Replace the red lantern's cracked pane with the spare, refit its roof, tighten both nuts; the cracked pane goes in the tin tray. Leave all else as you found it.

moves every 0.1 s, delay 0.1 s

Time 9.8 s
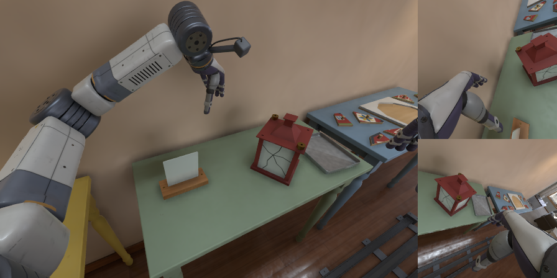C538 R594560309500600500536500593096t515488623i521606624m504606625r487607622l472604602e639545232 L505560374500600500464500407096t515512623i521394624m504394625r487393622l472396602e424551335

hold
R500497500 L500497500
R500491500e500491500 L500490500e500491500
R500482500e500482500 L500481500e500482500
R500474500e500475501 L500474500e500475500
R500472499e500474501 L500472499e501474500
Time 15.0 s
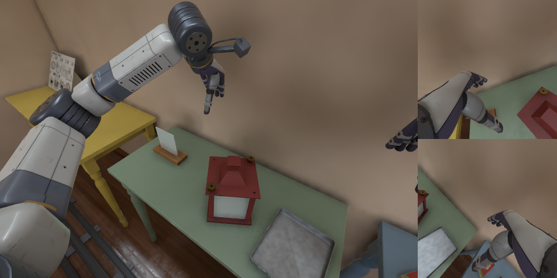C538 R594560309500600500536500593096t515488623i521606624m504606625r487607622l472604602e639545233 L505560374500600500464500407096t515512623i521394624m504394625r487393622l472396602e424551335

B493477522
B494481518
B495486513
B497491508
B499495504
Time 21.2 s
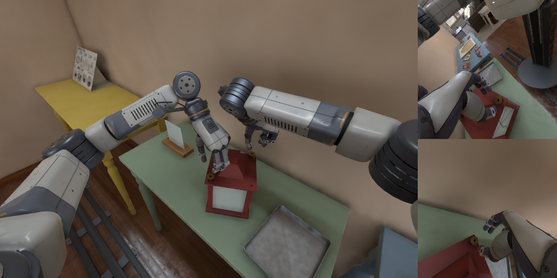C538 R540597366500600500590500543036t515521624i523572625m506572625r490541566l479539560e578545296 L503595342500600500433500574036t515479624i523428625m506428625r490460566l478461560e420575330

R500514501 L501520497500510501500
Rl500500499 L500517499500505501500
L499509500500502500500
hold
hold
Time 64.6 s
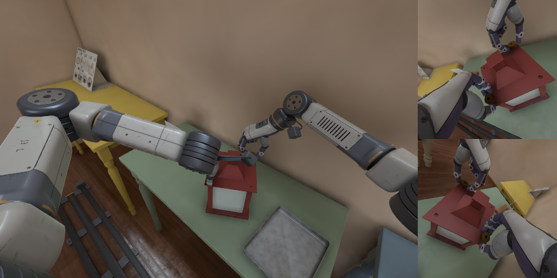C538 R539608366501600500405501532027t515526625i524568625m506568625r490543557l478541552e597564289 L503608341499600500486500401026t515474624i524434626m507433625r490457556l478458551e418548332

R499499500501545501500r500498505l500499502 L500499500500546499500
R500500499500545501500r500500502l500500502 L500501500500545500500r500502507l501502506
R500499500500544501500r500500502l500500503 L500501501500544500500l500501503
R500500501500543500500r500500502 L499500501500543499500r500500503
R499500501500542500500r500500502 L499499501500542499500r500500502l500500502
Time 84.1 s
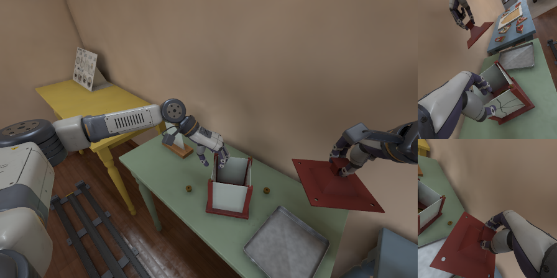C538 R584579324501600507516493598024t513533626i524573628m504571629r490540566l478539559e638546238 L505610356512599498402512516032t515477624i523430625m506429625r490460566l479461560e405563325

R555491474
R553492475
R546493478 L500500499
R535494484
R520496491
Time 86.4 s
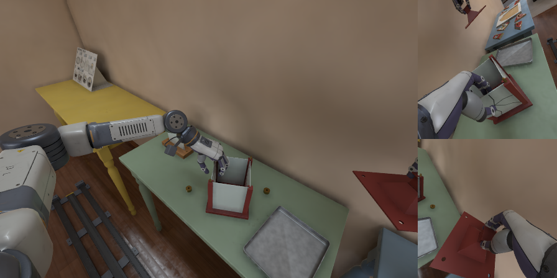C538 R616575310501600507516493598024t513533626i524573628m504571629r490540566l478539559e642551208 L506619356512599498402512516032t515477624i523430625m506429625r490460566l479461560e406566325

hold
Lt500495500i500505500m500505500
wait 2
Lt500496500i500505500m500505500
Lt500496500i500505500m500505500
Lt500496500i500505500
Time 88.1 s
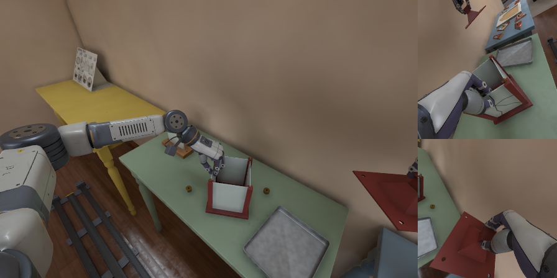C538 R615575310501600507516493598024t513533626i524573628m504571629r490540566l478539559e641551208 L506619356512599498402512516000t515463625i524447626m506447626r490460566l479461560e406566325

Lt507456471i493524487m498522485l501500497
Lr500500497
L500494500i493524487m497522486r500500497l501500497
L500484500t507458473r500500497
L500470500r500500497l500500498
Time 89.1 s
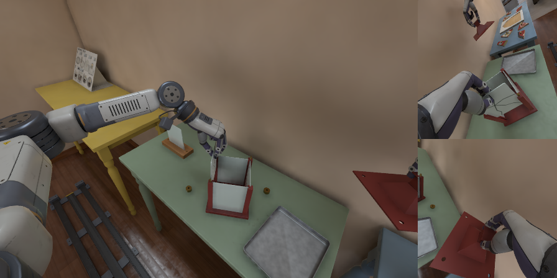C538 R616575310501600507516493598024t513533626i524573628m504571629r490540566l478539559e642550208 L506594356512599498402512517000t515459623i524448625m506448625r491460558l479460553e405558325

L505445495500498501500r499499499l500499499e507479504
L512454485500495503500e508478504
L523468473501491505500e511478505
L533484462501488506500r500499499l500499499e516479507
L538496456500486506500e523478509
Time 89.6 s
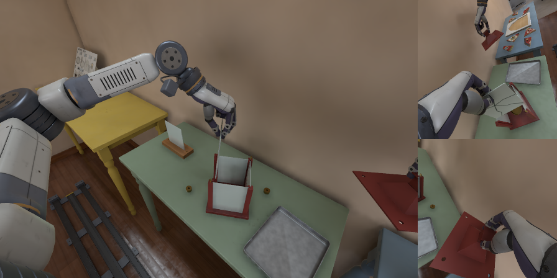C538 R616575310501600507516493598024t513533626i524573628m504571629r490540566l478539559e642550208 L512572349508600500401508508000t515459623i524448625m506448625r490459557l478459552e409548327

L539502455500486506500e528477510
L539503455499486506500e535476511
L539504455499486506500e542473510
L539504455499485506500
L539504455499485506500
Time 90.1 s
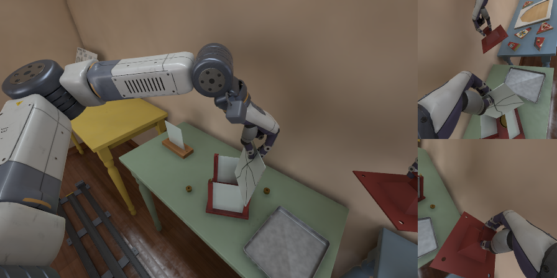C538 R616575310501600507516493598024t513533626i524573628m504571629r490540566l478539559e642550208 L531573327497600500401497484000t515459623i524448625m506448625r490458556l478458551e424536332

L539504455498485506500
L539507455498485506500
L536516459497485505500e562482495
L531529465497486505500e557491494
L522542475497486505500e548504496
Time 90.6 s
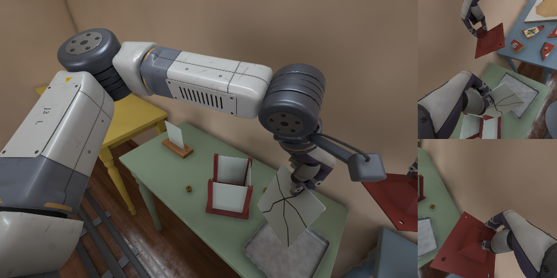C538 R615575310501600507516493598024t513533626i524573628m504571629r490540566l478539559e641550208 L549579306487599494409486460000t515459623i524448625m506448625r490458556l478458551e454524333

L513552485497486505500e538514499
L505556495496485505500e529521501
L501557499496485505500e524525502
L500553500497487504500e520526502
L500546500497489504500e515524502
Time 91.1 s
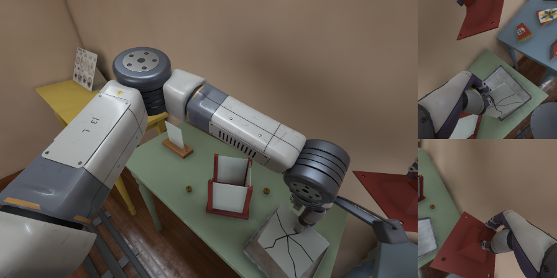C538 R616575310501600507516493598024t513533626i524573628m504571629r490540566l478539559e642550208 L554605300480597484424475441000t515459623i524448625m506448625r490458556l478458551e473531333

L500532501498492503500
L500515500
L499503500
hold
hold
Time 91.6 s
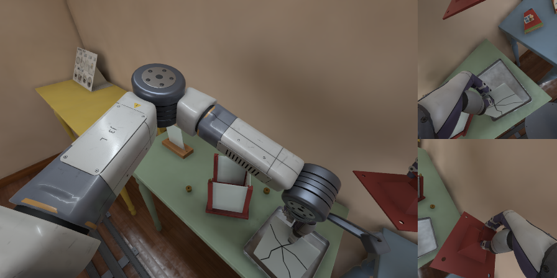C538 R616575310501600507516493598024t513533626i524573628m504571629r490540566l478539559e641550208 L554616300479596480430471435000t515459623i524448625m506448625r490458556l478458551e477538333

L500508500499500500500
L499516500
L499522500
L500521501499500501500
L504516504498500502500
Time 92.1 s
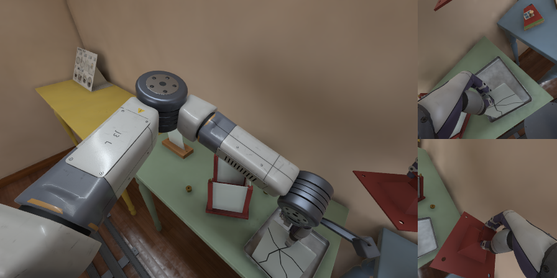C538 R616575310501600507516493598024t513533626i524573628m504571629r490540566l478539559e641550208 L554622300479595479430470435000t515459623i524448625m506448625r490458556l478458551e478541334

L507511506496500504500
L511509510494500506500
L514512512493500508500
L514514513492500509500e516514495
L513514512492500508500e517513494
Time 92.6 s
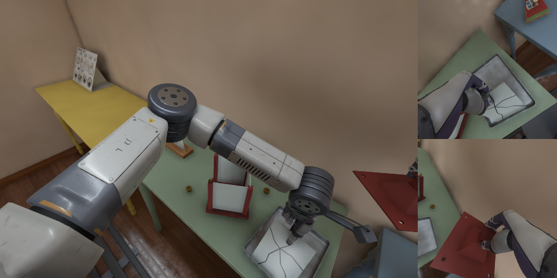C538 R616575310501600507516493598024t513533626i524573628m504571629r490540566l478539559e642550208 L558629304469591471434458438000t515459623i524448625m506448625r490458556l478458551e482548333

L508509508495500505500
L503504503t507459474i493525486m498523485r500499499
hold
hold
Lt503477490i496513494m499512493
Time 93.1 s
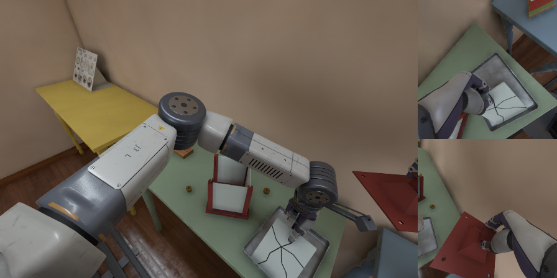C538 R616575310501600507516493598024t513533626i524573628m504571629r490540566l478539559e642550208 L561632307464586465437450441000t515459623i524448625m506448625r490457556l478458551e486551332

L500500500501499500500t500499500i499500500m501500500r500501500
L500500500501498500500t500502500i500498500m501498500
L500501500t501504500i502496500m501496500
L499504500500500500500t500510500i501487500m500490499r500501502l500501501
L500509500500501500500t500518500i501483499m500483499r500501506l501503503
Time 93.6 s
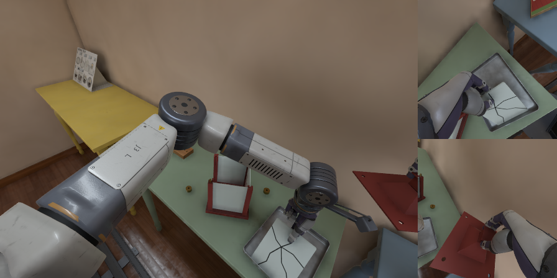C538 R616575310501600507516493598024t513533626i524573628m504571629r490540566l478539559e641550208 L561632307464587465438450440003t515462624i524444626m506444626r490458556l478458551e486551332

L503515502t500513500i500487499r500501505l500501504
L506520505500501500500t500507500i500495499m500490499l500501503
L507523506m500497500r499499504l500499504e505522497
L506522506t500499501m500502501l501501504e501528498
L505520505i499501501r500499503l501501504e499529498
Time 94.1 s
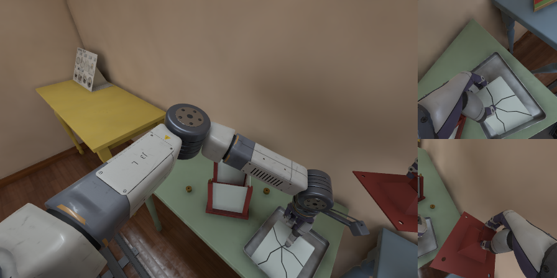C538 R615576310501600507516493598024t513533626i524573628m504571629r490540566l478539559e641550208 L563641309463586465437450441033t515476624i524430625m506427625r490459562l478460556e488558331

L505517505m500503500r500500502e499527497
L506512505i499502501e501522496
L506508506i500502500r500501501e502518496
L507504507r500501501e501511497
L508502507e504509496
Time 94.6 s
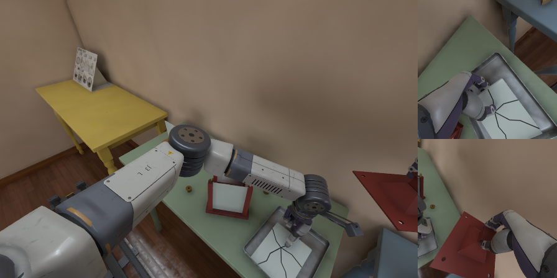C538 R615575310501600507516493598024t513533626i524573628m504571629r490540566l478539559e641550208 L566648312463586465437450441030t515475625i523431626m506430625r490459565l479461559e489570329

L509500508i500501499e503508496
L509497508e503508496
L506485505e500508498
L502470502i500499500e494502502
L499455500502500498500e493491506
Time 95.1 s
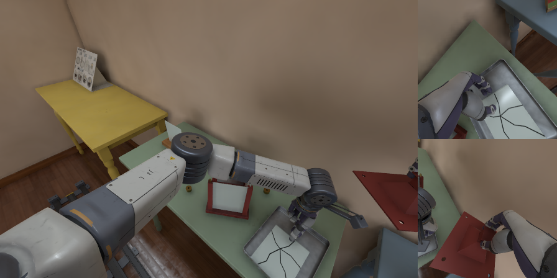C538 R615575310501600507516493598024t513533626i524573628m504571629r490540566l478539559e641550208 L570644315464587466437450441030t515475625i523432625m506430625r490460566l479461559e490574327

L499446500503499496500e492479509
L499442499504499495500e491471510
L498441500504499496500e494469508
L495442504504499496500e491468508
L489446510504499496500
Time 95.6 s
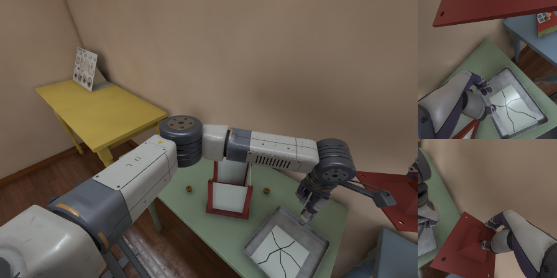C538 R616575310501600507516493598024t513533626i524573628m504571629r490540566l478539559e641550208 L569617315470591471435458437030t515475625i523431625m506430625r490460566l479461559e486564331

L478457520504499496500
L468468530504499496500
L461484537504499496500
L458494540504499496500
L458500540504500496500e448500509
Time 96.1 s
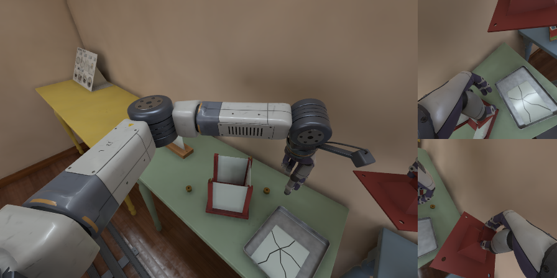C538 R616575310501600507516493598024t513533626i524573628m504571629r490540566l478539559e642550208 L556601328477595477433468433030t515475625i523431625m506430625r490460566l479461559e471555337

L458501540504500496500
L459501540504499496500
L459502540504499496500
L458502541504499496500
L457502541505499496500
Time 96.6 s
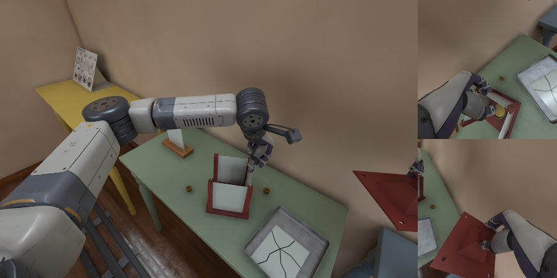C538 R616575310501600507516493598024t513533626i524573628m504571629r490540566l478539559e641550208 L536602349485597484432478431030t515475625i523431625m506430625r490460566l479461559e445556339

L457502540505499496500e454503491
L457502540505499495500e456501489
L458502540504499495500
L458502541504499496500
L457501541505499496500
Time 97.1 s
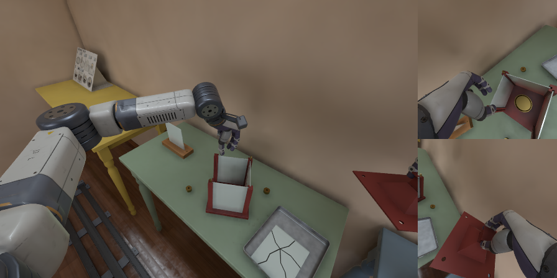C538 R616575310501600507516493598024t513533626i524573628m504571629r490540566l478539559e642550208 L515603369492599491431488428030t515475625i523431625m506430625r490460566l479461559e423558334

L458501540505499496500
L458502540505499496500
L458502540505499496500
L458502540505499496500e481502489
L457502541505499496500e483499490
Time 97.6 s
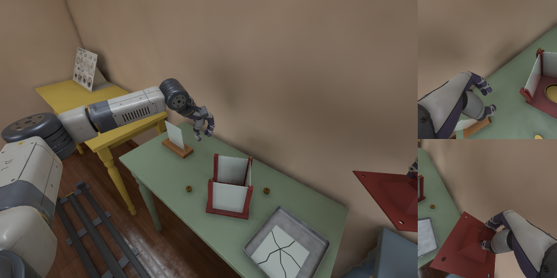C538 R616575310501600507516493598024t513533626i524573628m504571629r490540566l478539559e642550208 L494604389499600499432499427030t515475625i523431625m506430625r490460566l479461559e410561328

L458501541505499496500
L458502540504499496500
L458501540505499496500
L457503540505499496500
L459505539505499496500
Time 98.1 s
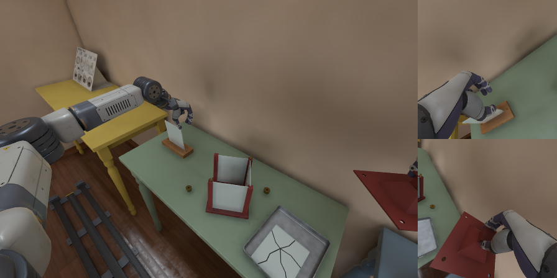C538 R616575310501600507516493598024t513533626i524573628m504571629r490540566l478539559e641550208 L473604410506600507434509426030t515475625i523431625m506430625r490460566l479461559e404562324

L461509538505499496500
L470516530504499497500
L480522519503500498500
L491517508502500499500
L496507502
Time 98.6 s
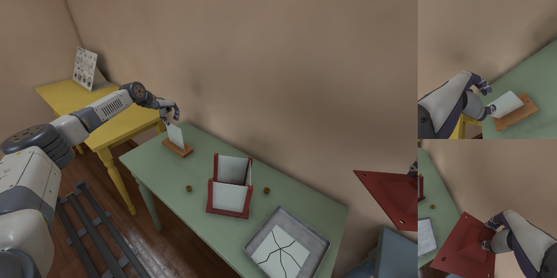C538 R616575310501600507516493598024t513533626i524573628m504571629r490540566l478539559e642550208 L458611425512598513435518426030t515475625i523431625m506430625r490460566l479461559e407567325

hold
hold
hold
L502509501
L503517501500499499500e502503499
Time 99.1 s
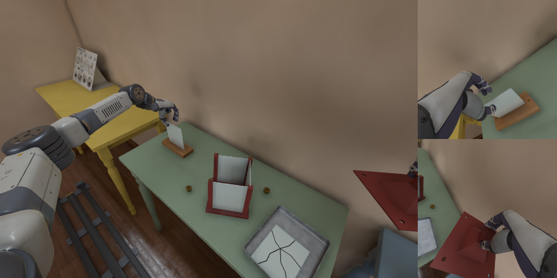C538 R616575310501600507516493598024t513533626i524573628m504571629r490540566l478539559e641550208 L458612425512598514435518426030t515475625i523431625m506430625r490460566l479461559e407568325

L502523500
L500522500
L500515500
hold
hold
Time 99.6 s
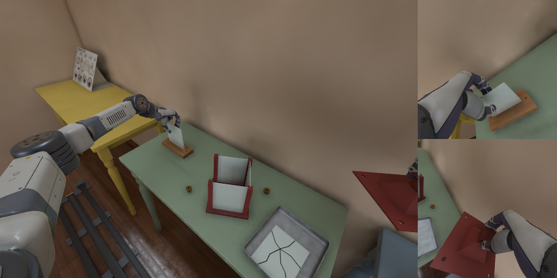C538 R615575310501600507516493598024t513533626i524573628m504571629r490540566l478539559e642550208 L459622425513598514436519425030t515475625i523431625m506430625r490460566l479461559e408572325

hold
Lt500494500i500504500m500505500
hold
Lt500494500i500504500
Lt500495500i500504500m500505500
Lt500495500i500504500m500505500
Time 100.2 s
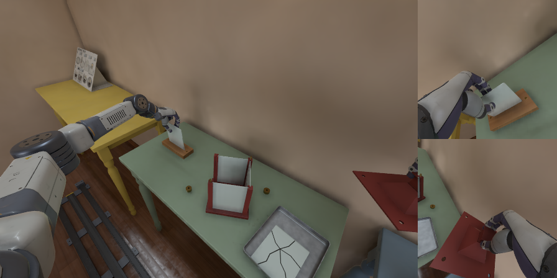C538 R616575310501600507516493598024t513533626i524573628m504571629r490540566l478539559e641550208 L459621425513598514436519425020t515469625i523435625m506435625r490460566l479461559e408572325

Lt500495500i500504500
Lt500495500i500505500m500505500
Lt500495500i500505500m500505500
Lt500495500i500505500m500505500
Lt500494500i500505500m500505500
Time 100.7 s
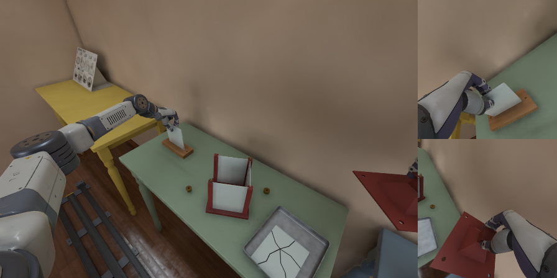C538 R616575310501600507516493598024t513533626i524573628m504571629r490540566l478539559e641550208 L459621425513598514436519425005t515462625i523442625m506443625r490460566l479461559e408572325

Li500505500m500505500
Lt500498499i500505500m500500499
Lt501489496i499504498m500504497
Lt503471486i497512494m499512493r500500498l500500498
Lt506456473i495520489m498520488r500500497
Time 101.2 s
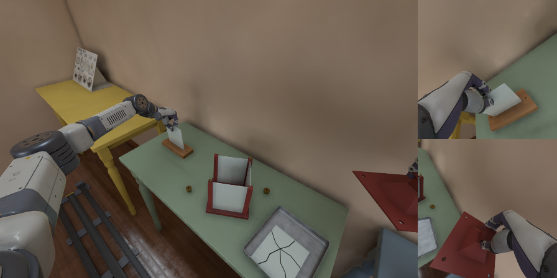C538 R616575310501600507516493598024t513533626i524573628m504571629r490540566l478539559e641550208 L459621425513598514436519425000t515460625i524446626m507445625r490460566l479461559e408572325

Lt507454469i495523487m498523486l501500497
L500494500r500500497
L500484500t508456470r500500497l501499497
L501472495501502500500t508456470
L503463485500507500500r500500497l500500498
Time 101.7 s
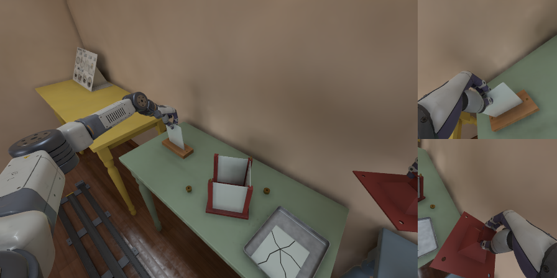C538 R616575310501600507516493598024t513533626i524573628m504571629r490540566l478539559e642550208 L459618425513598514436519426000t515457624i523446625m506446625r490460561l479460555e408571325

L506461472500512501500l500500498
L510466459499515501500r500499497l500500498
L512474450499517501500
L513478446499518501500
L513480445498519501500r500499498l500499499e478491482
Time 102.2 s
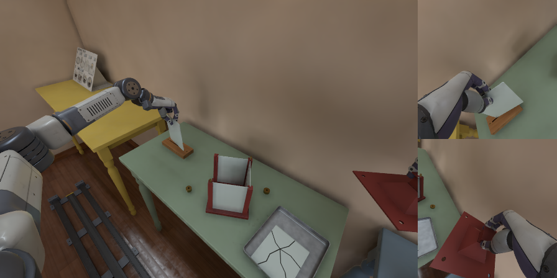C538 R616575310501600507516493598024t513533626i524573628m504571629r490540566l478539559e641550208 L463602408514598511421517442000t515457624i523446625m506446625r490459558l479460552e399565320

L514480445498519501500e482490485
L517480447498518500500e487492489
L522480450499518500500e491493492
L528478453499519501500r499499499l500499499
L534477457499519501500
